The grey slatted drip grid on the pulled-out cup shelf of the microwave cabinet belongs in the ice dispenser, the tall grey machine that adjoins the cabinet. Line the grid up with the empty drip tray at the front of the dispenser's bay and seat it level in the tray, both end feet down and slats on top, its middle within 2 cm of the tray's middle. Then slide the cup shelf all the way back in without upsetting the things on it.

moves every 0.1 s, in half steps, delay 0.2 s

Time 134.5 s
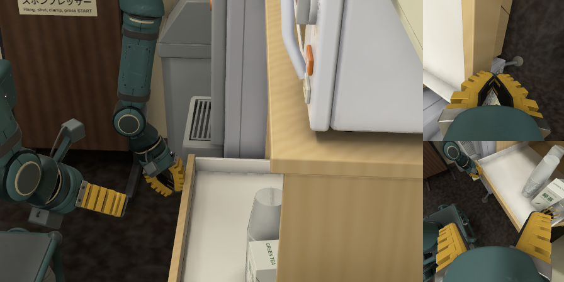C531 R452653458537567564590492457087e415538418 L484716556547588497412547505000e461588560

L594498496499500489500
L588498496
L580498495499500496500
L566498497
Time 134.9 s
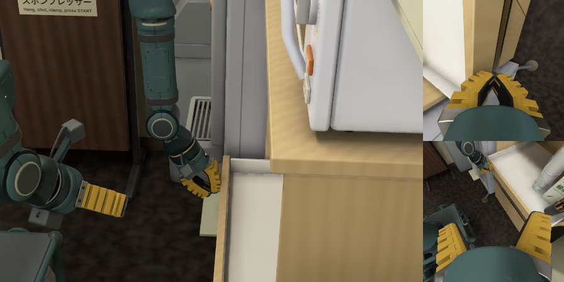C531 R452653458537567564590492457087e415538418 L503716555552585497415552505000e461591559

L554498497
L541498497
L530498498
L522500499
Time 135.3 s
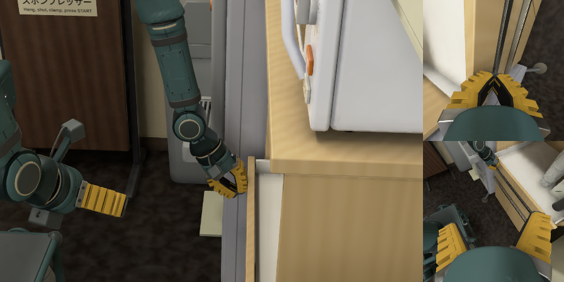C531 R452653458537567564590492457087e415538418 L516716554552585497415553505000e461595559

L517500499
L511500499
hold
hold
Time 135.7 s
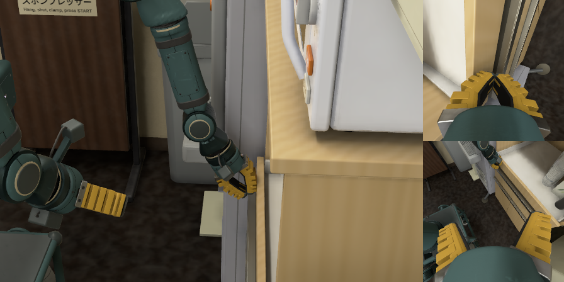C531 R452653458537567564590492457087e415538418 L519716554552585497415552505000e461596559

L480496502501500498514
L454490504501500498535
L435478505499498502500e498458499
L432464507499498502540
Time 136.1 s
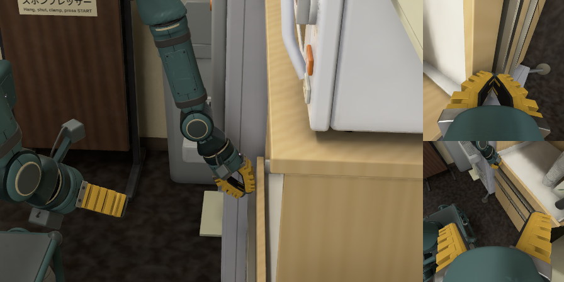C531 R452653458537567564590492457087e415538418 L514715554553585497416553505000e461593559

L431452510501496504540
L425444515501494504540
L430438514501494504531
L434442514501496504500
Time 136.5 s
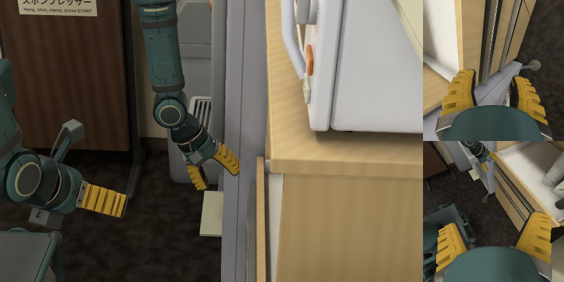C531 R452653458537567564590492457087e416538418 L500705556552586499414552502072e460580560

L458464507501498504500
L484486503
hold
hold
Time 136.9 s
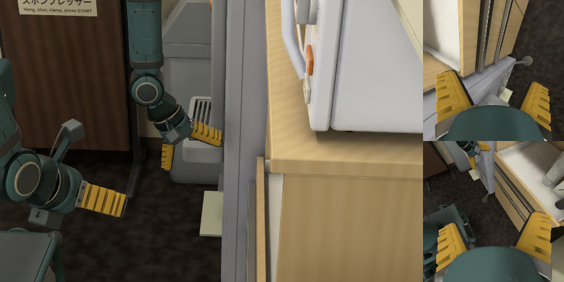C531 R452653458537567564590492457087e416538418 L490697558550587500413550501087e457570561

hold
hold
hold
hold
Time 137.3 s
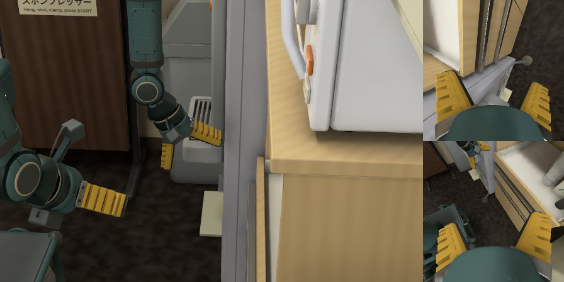C531 R452653458537567564590492457087e416538418 L491697558549587500413549501087e457570561

hold
hold
hold
hold
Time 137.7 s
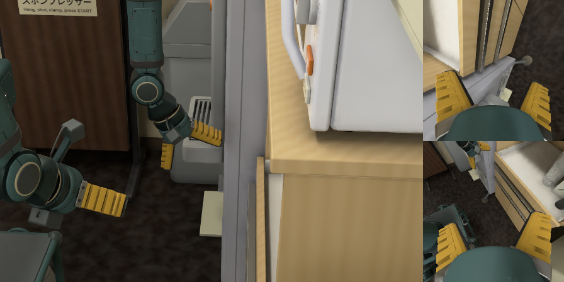C531 R452653458537567564590492457087e416538418 L491697558549587500413549501087e457570561

done
